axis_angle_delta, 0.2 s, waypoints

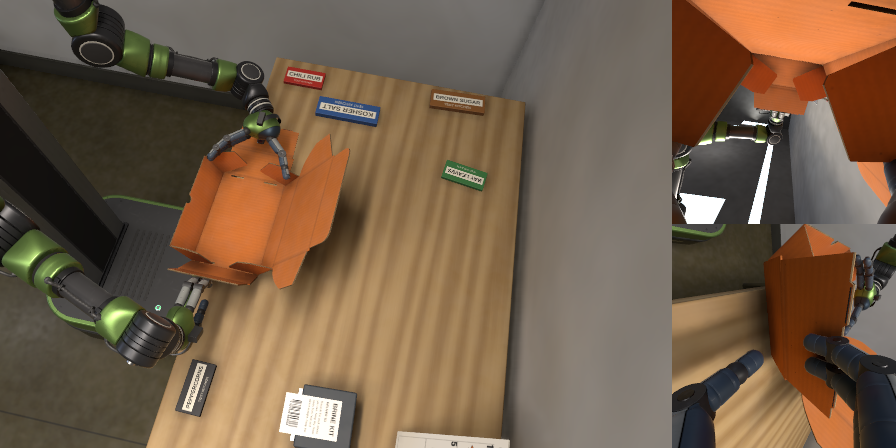R 464 -224 106, 5 82 -57, -5 58 82, 36, tips 0 -27 145, 12 26 147, -12 26 146. L 471 100 96, -3 -99 -15, 100 -2 -7, 126, tips 0 91 135, 12 -97 132, -12 -92 135. Base. Camera 783 -508 1200, -6 42 -91, 98 21 2

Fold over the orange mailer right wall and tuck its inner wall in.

right position: 0.0 0.0 0.0; gripper: 3.6; thumb: 0.0 0.0 0.0; index: 0.0 0.0 0.0; middle: 0.0 0.1 0.0
left position: -0.1 0.2 -0.3; rotation: -0.16 0.81 0.57 0.7; thumb: 0.0 -0.2 0.2; index: 0.0 -0.1 0.0; middle: 0.0 0.4 0.2
base: 0.0 0.0 0.0
